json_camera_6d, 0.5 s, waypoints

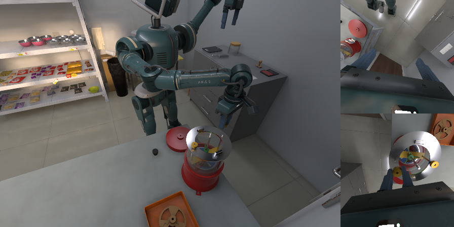R 215 40 625, -2 75 66, -75 43 -50, 24. L 322 -491 863, -1 75 66, 70 -47 54, 110. Base. Camera 775, 1 -75 -66
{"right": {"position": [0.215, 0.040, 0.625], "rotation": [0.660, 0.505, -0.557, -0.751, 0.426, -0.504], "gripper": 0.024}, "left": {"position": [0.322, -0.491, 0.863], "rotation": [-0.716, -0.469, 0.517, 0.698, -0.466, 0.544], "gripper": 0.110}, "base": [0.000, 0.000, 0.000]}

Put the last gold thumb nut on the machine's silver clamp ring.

{"right": {"position": [0.223, 0.071, 0.653], "rotation": [0.692, 0.480, -0.539, -0.722, 0.452, -0.524], "gripper": 0.001}, "left": {"position": [0.322, -0.491, 0.863], "rotation": [-0.716, -0.470, 0.517, 0.698, -0.465, 0.544], "gripper": 0.110}, "base": [0.000, 0.000, 0.000]}
